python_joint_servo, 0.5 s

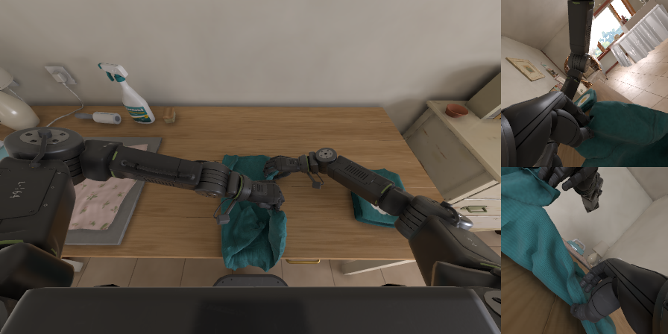R joints 41 39 -65 75 136 -51 -97, 495 -76 828, 4 56 -83, 6 83 56, 27, tips 13 19 105, 17 58 105, 3 58 105, -10 59 102, -23 61 92. L joints 79 35 -110 124 54 -15 15, 327 -72 926, -1 -39 -92, 0 92 -39, 0, tips 12 -32 104, 18 -42 105, 3 -40 106, -10 -38 102, -24 -40 92. Torso joints 743. Base. Head 0 54. Camera 127 -1 1403, 58 0 -81, 0 -100 0
right.servo_j([0.724, 0.679, -1.127, 1.309, 2.367, -0.887, -1.686])
right.gripper.move(0.027)
right.move_thumb(0.013, 0.019, 0.105)
right.move_index(0.017, 0.058, 0.105)
right.move_middle(0.003, 0.058, 0.105)
right.move_ring(-0.010, 0.059, 0.102)
right.move_little(-0.023, 0.061, 0.092)
left.servo_j([1.382, 0.611, -1.921, 2.169, 0.936, -0.257, 0.267])
left.gripper.move(0.000)
left.move_thumb(0.012, -0.032, 0.104)
left.move_index(0.018, -0.042, 0.105)
left.move_middle(0.003, -0.040, 0.106)
left.move_ring(-0.010, -0.038, 0.102)
left.move_little(-0.024, -0.040, 0.092)
torso.move(0.743)
base.move(0.000, 0.000, 0.000)
head.move(-0.001, 0.950)

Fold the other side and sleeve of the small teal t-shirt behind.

right.servo_j([0.790, 0.593, -1.111, 1.114, 2.355, -0.977, -1.699])
right.gripper.move(0.004)
right.move_thumb(0.013, 0.030, 0.102)
right.move_index(0.017, 0.052, 0.104)
right.move_middle(0.003, 0.054, 0.105)
right.move_ring(-0.010, 0.055, 0.102)
right.move_little(-0.023, 0.057, 0.092)
left.move_thumb(0.018, -0.067, 0.083)
left.move_index(0.015, -0.021, 0.094)
left.move_middle(0.004, -0.028, 0.099)
left.move_little(-0.023, -0.040, 0.092)
